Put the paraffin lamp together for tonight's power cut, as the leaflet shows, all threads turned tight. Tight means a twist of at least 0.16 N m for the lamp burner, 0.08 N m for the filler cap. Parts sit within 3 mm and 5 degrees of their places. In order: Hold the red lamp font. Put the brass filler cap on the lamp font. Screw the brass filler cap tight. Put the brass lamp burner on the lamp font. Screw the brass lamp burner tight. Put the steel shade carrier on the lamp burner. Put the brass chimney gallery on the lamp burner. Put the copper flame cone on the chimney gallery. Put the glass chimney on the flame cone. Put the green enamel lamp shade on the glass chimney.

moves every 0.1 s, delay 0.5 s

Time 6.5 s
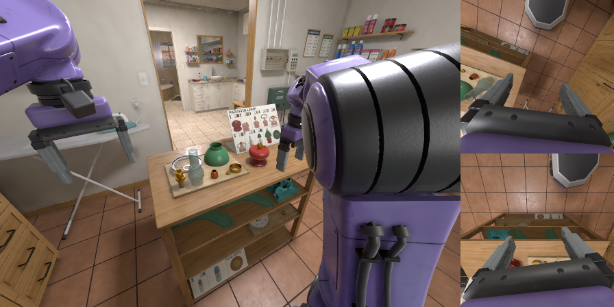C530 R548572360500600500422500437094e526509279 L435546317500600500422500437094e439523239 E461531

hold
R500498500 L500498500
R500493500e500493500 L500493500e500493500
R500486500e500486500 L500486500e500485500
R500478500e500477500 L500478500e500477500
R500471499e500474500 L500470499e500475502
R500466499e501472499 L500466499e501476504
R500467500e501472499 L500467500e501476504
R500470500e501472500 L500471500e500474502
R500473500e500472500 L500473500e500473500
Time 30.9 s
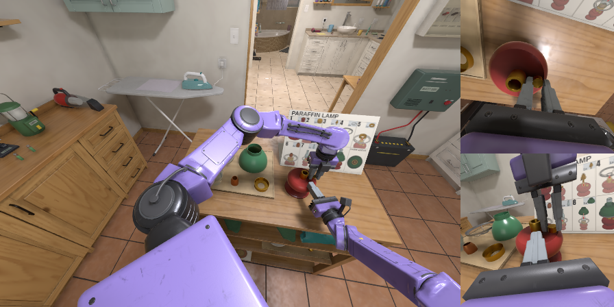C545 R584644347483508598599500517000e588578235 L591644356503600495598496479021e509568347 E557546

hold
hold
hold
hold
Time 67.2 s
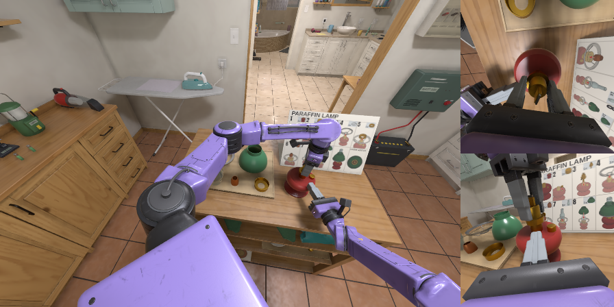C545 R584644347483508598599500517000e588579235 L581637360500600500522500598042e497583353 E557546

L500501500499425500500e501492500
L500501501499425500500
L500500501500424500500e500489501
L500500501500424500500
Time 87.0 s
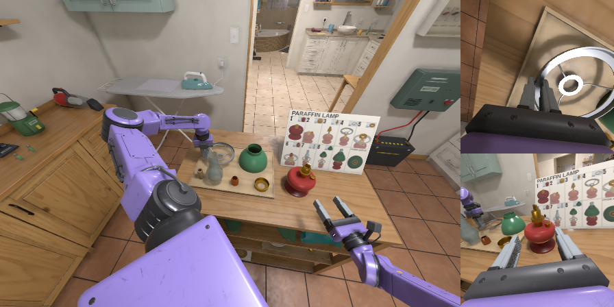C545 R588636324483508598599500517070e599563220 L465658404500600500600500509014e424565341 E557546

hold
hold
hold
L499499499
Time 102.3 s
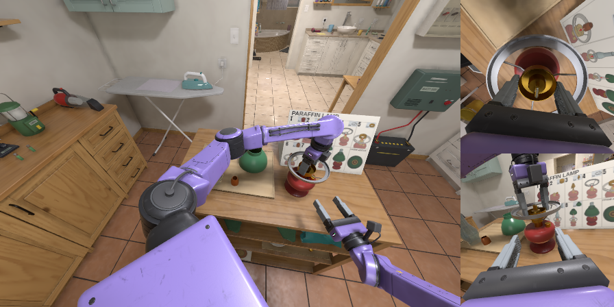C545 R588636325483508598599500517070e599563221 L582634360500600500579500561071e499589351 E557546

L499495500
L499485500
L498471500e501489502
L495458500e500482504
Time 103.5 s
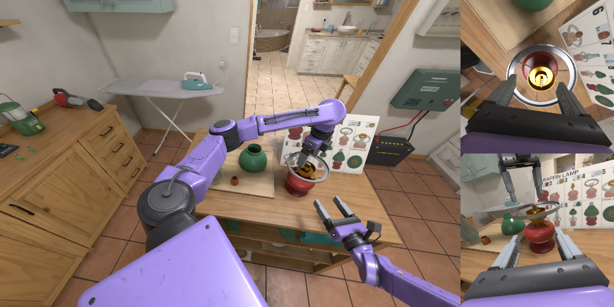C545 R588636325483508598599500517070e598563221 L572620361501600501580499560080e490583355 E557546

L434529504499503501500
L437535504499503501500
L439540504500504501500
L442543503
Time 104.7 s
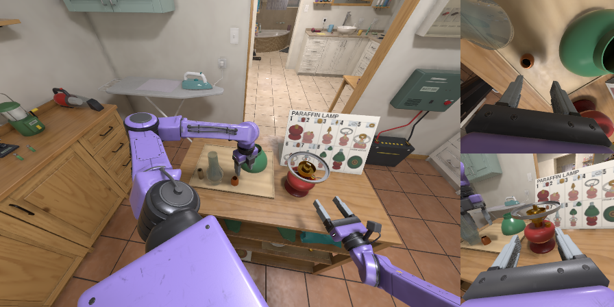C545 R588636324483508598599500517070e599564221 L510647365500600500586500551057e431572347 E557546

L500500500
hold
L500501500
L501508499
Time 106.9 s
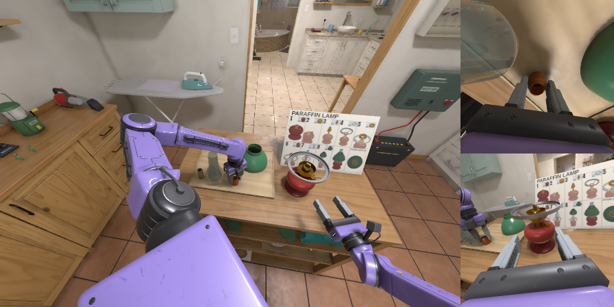C545 R588636324483508598599500517070e599563221 L505663365500600500587500550038e430573347 E557546

L500485499
hold
hold
hold
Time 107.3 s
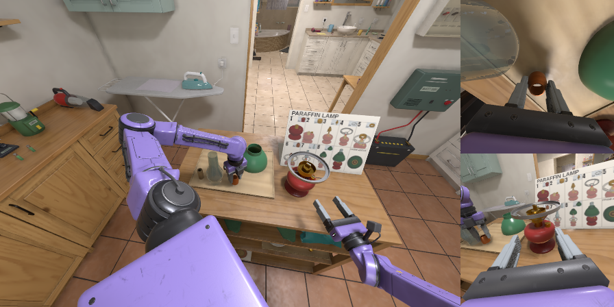C545 R588636324483508598599500517070e599563221 L505659365500600500587500550038e429572346 E557546

L507494502
L515488503
L527478505
L537471506
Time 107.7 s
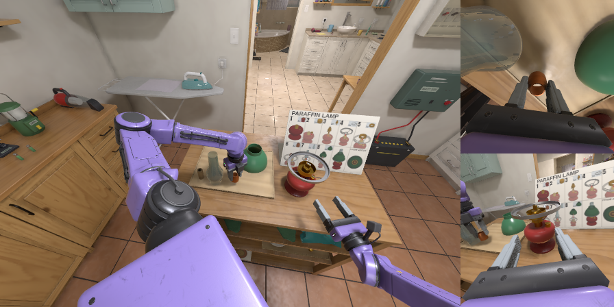C545 R588636324483508598599500517070e599564221 L505655365500600500587500550038e428571345 E557546

L545464507
L549461508
L551460508e542520517
L551459508
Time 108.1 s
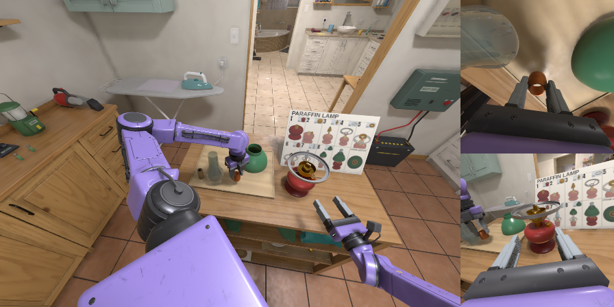C545 R588636324483508598599500517070e599563221 L509652366500600500587500550038e431573347 E557546

L551460508
L551460508
L552460507
L553462505
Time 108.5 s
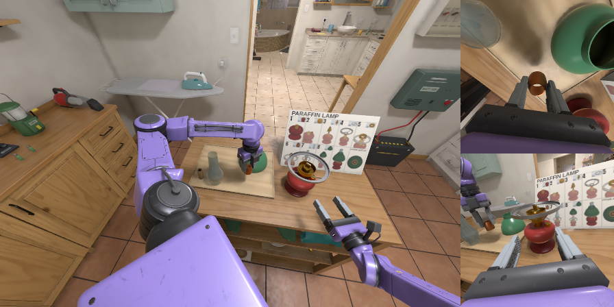C545 R588636324484508598599500517070e599563221 L524640368500600500587500550038e442578353 E557546

L556466500e561497503
L558472495e563496499
L560481489e561498494
L561489483e560497490
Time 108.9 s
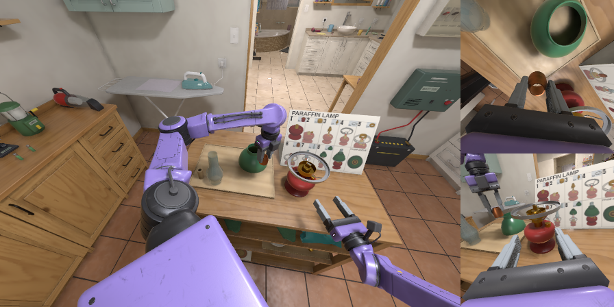C545 R588636324484508598599500517070e599563221 L541626371500600499587500550038e459582357 E557546

L558498478e556498487
L553504475e550500485
L542506477e538502486
L530507482e527502489
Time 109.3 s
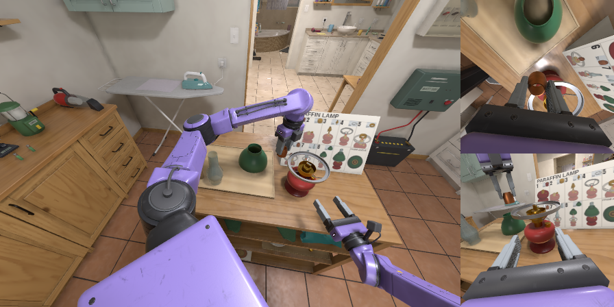C545 R588636324484508598599500517070e599563221 L560616370499600499587501550038e479580357 E557546

L517505489e514504493
Le506502497
hold
hold
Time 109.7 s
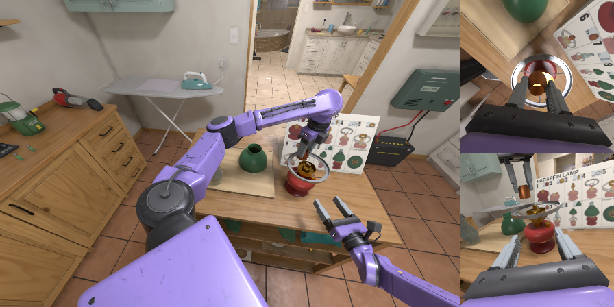C545 R588636324483508598599500517070e598563221 L577616363499600500587501550038e497580353 E557546

hold
hold
L500507500
L499514501
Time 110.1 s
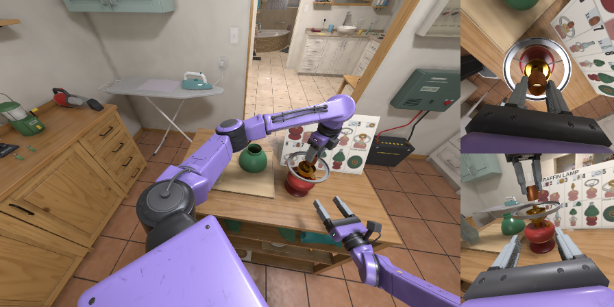C545 R588636324483508598599500517070e599563221 L582617360500600500587500550038e501581351 E557546

L499521501
L500522500
L500520500
L500516499
L500513500e499509499
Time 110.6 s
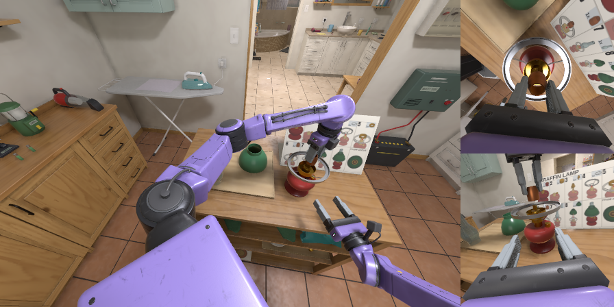C545 R588636324483508598599500517070e599563221 L582619360500600500587500550038e500581351 E557546

L499512500
L500512500
L500512500
hold
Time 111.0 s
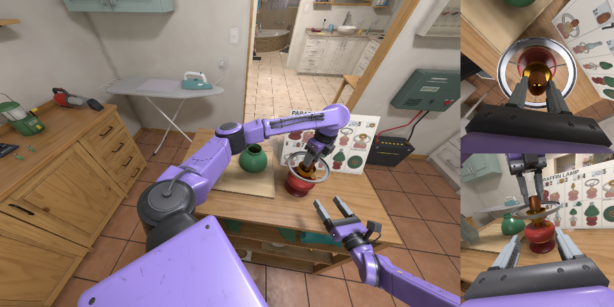C545 R588636324483508598599500517070e598563221 L582626360500600500587500550038e500584351 E557546

hold
hold
hold
L500500500500500500510
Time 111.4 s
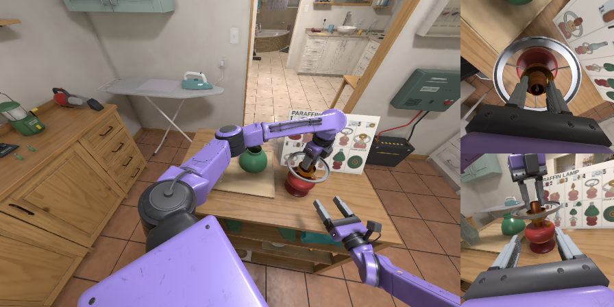C545 R588636324483508598599500517070e599563221 L582630360500600500587500550038e499587351 E557546

L500500500500500500507
hold
hold
L500494499
L500485500
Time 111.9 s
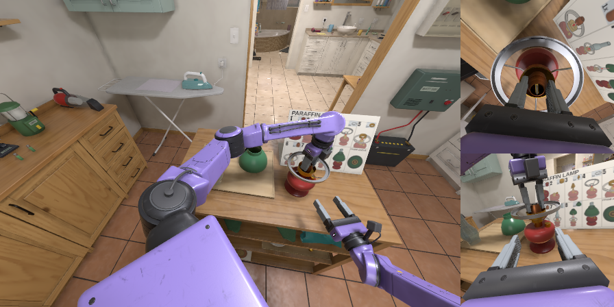C545 R588636324483508598599500517070e599563221 L582631360500600500587500550039e499587351 E557546

L495474500500499500500
L485466501500497500500e489487507
L469467502500495500500
L451477504500493500500
L437487506500491500521
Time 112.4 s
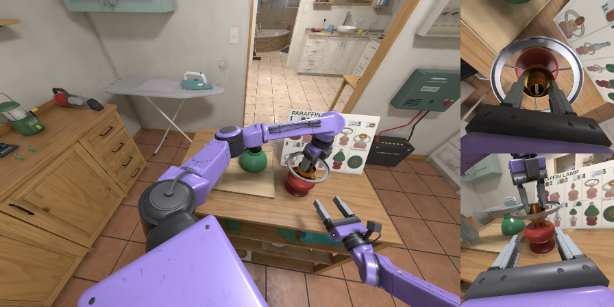C545 R588636324483508598599500517070e599563221 L582630360500600500587500550048e499586351 E557546

L430494507499490501500
L428496507499489501500e429495508
L428497506499489501500
L428497505499489501500
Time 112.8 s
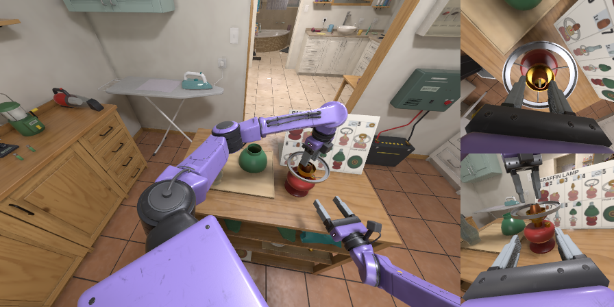C545 R588636325483508598599500517070e598563221 L576620361500600500585499553045e491582355 E557546

L428497506499490501500
L428496506499490501500
L428496506499490501500
L428496506499489501500
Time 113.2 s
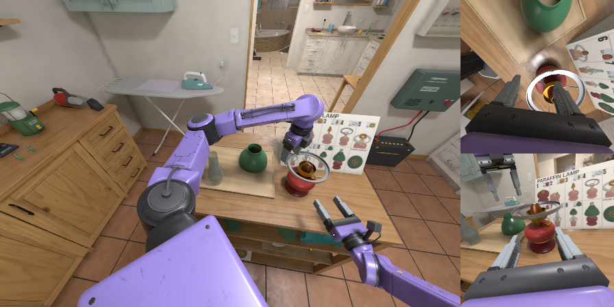C545 R588636324483508598599500517070e599563221 L554618363501600500579499562066e469580358 E557546

L428496505499489501500
L428496506500489501500
L428496506500490501500
L430496506500490501500
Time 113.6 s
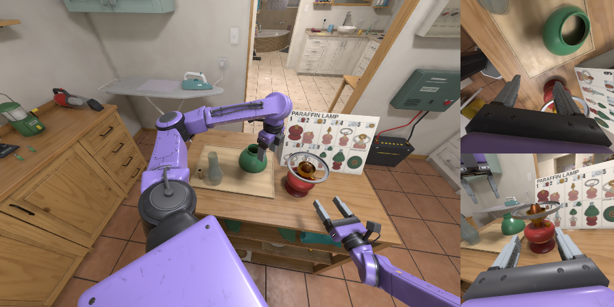C545 R588636324483508598599500517070e599564221 L531617365501600500571499571066e445576354 E557546

L432497506499490501500
L441497505499491501500
L454498504499493501500
L470498502
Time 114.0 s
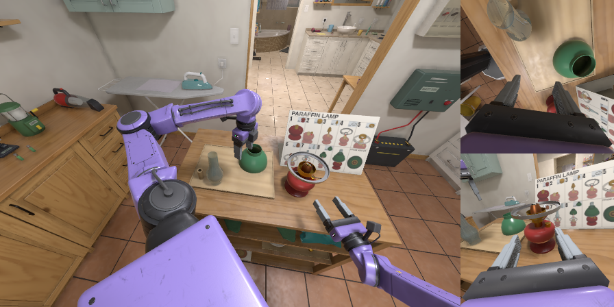C545 R588636324483508598599500517070e599564221 L507616367501600500561499579066e424570342 E557546

L484499501500498501500
hold
L499500500
hold
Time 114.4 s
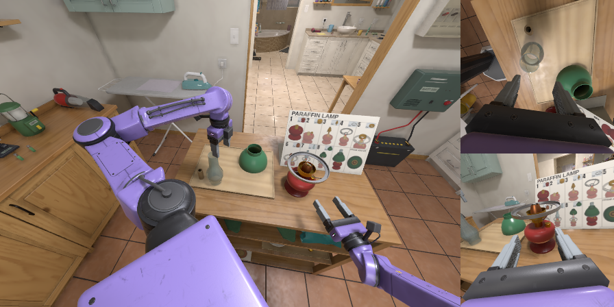C545 R588636324483508598599500517070e599564221 L486615369501600500553500585066e411567328 E557546

hold
L500507498
L501514497
L501524496
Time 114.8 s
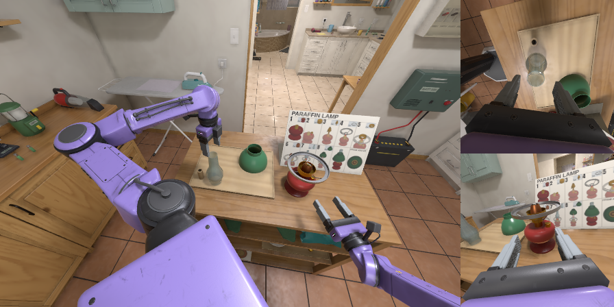C545 R588636324483508598599500517070e599564221 L480614369500600500550500586066e409567325 E557546

L501530497
L501532498
L501529499
L500523500
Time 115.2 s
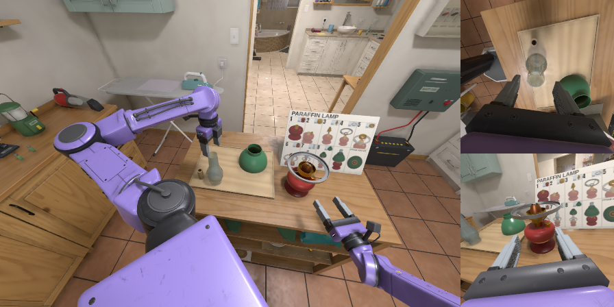C545 R588636324483508598599500517070e599564221 L480616369500600500550500586066e409567325 E557546

L500517500
L500510500
hold
hold
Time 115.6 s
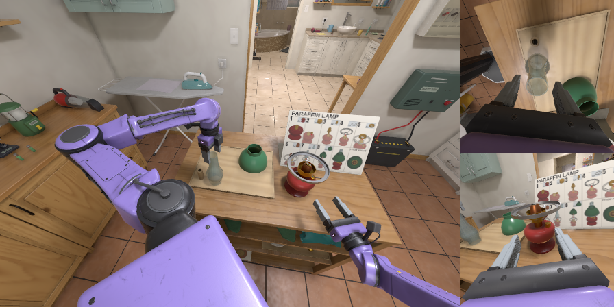C545 R588636324483508598599500517070e599564221 L480626368500600500550500586066e409569325 E557546

hold
L500500499500500500460
L500500499500500500460
L500500500500500500460
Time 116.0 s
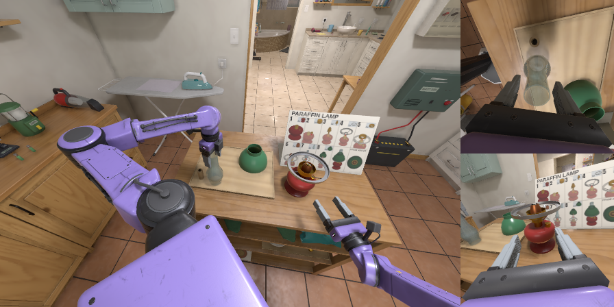C545 R588636324483508598599500517070e599564221 L480631368500600500550500586066e409569325 E557546

L500500500500500500490
L500499500500500500490
L500492500500500500490
L500485500
L500479500
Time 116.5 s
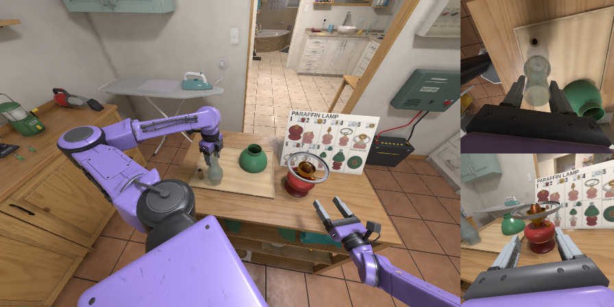C545 R588636324483508598599500517070e599564221 L480631368500600500550500586043e409569325 E557546

L500478500
L500484499
hold
hold
hold
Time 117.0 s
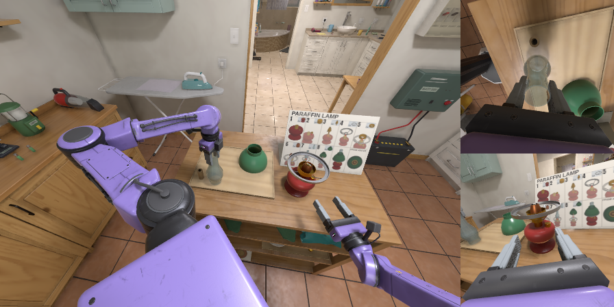C545 R588636324483508598599500517070e599564221 L480628368500600500550500586043e409569325 E557546

L506496501
L514491501
L526484502
L537478503
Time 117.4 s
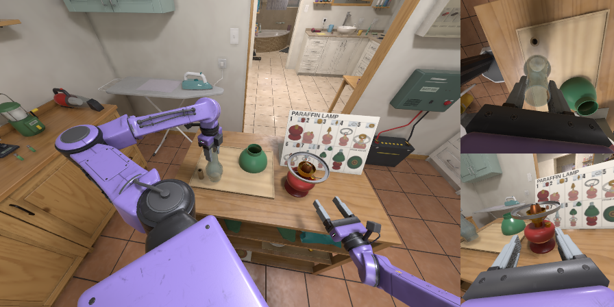C545 R588636324483508598599500517070e599564221 L480623368500600500550500586043e409568325 E557546

L547472504
L553468505
L557465505
L559464505
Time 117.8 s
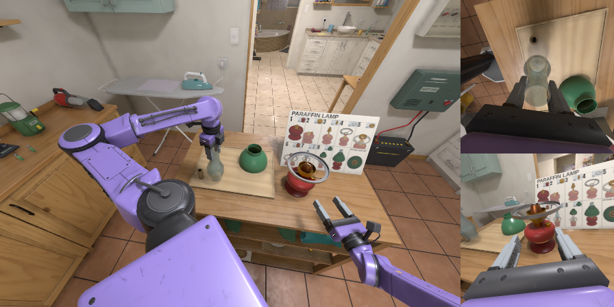C545 R588636324483508598599500517070e599564221 L484621369500600500550500586043e411568328 E557546

L559464505
L559464505
L559464505
L559464504
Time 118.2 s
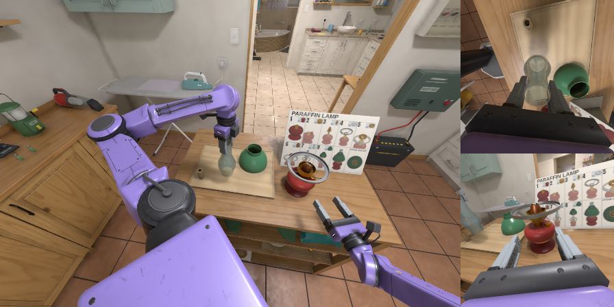C545 R588636324484508598599500517070e599564221 L500611370499600500550501586043e423569341 E557546

L560464504e564484515
L560466502e561473509
L561468500e556464502
L562473496e557464497
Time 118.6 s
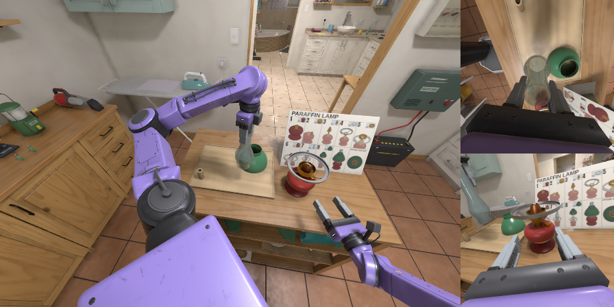C545 R588636324484508598599500517070e599564221 L520599372499600499550501586043e443573353 E557546

L564479492e556467492
L565486487
L564494481
L562501477
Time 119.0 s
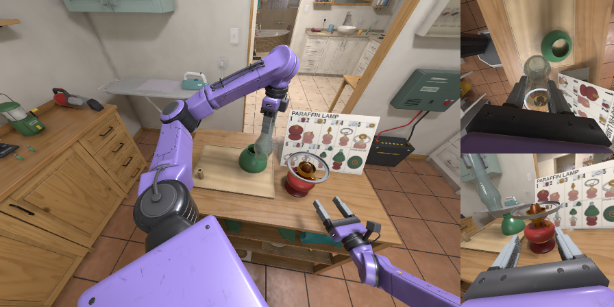C545 R588636324483508598599500517070e598564221 L540588373499600499550501586043e465566357 E557546

L556506476
L548508477e543502484
L537508482
L526507487
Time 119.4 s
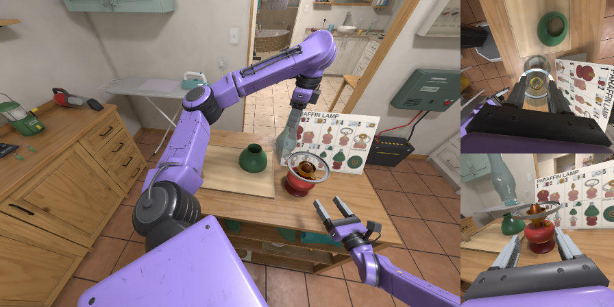C545 R588636324483508598599500517070e599563221 L561582370499600499550501586043e484556354 E557546

L515504493
hold
hold
hold
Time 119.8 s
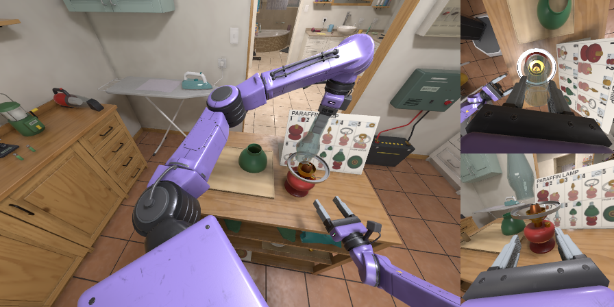C545 R588636324483508598599500517070e598563221 L578584362499600500550501586043e500555349 E557546

hold
hold
L500507500
L499515500
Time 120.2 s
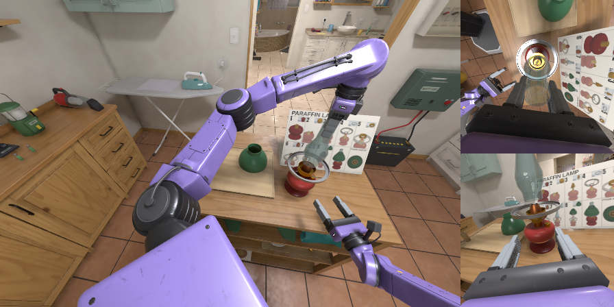C545 R588636324483508598599500517070e598563221 L582585360500600500550500586043e503556347 E557546

L499521500
L499522500
L500519500
L500516499
L500513499e498510503
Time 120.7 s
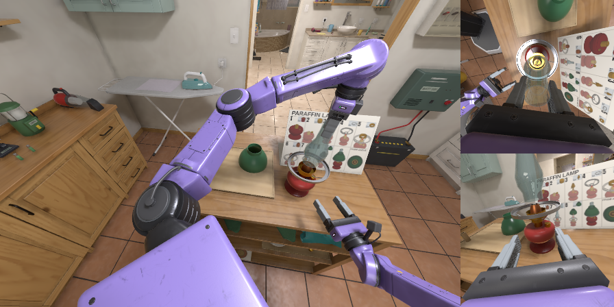C545 R588636324483508598599500517070e598563221 L582586360500600500550500586043e503557348 E557546

L499512499e498510503
L499511500
L499511500
L500507500
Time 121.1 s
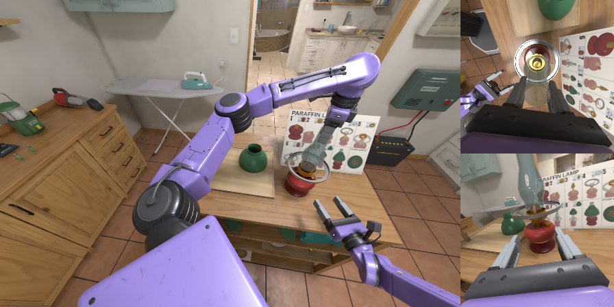C545 R588636324483508598599500517070e599563221 L582593360500600500550500586043e501560349 E557546

hold
hold
L500501499500500500514
hold
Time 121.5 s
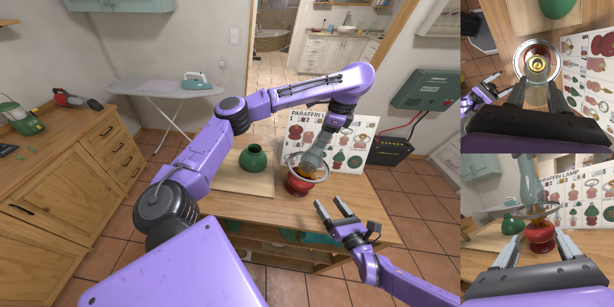C545 R588636324483508598599500517070e598563221 L582597360500600500550500586043e501563350 E557546

L500501500
hold
L500498500
L500491500
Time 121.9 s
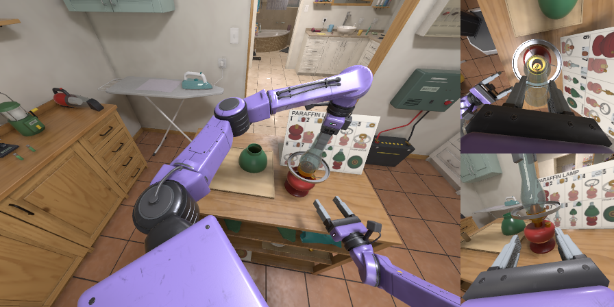C545 R588636325483508598599500517070e599563221 L582598360500600500550500586045e501563350 E557546

L500481500
L500468500
L497458501
L486460510e494482498
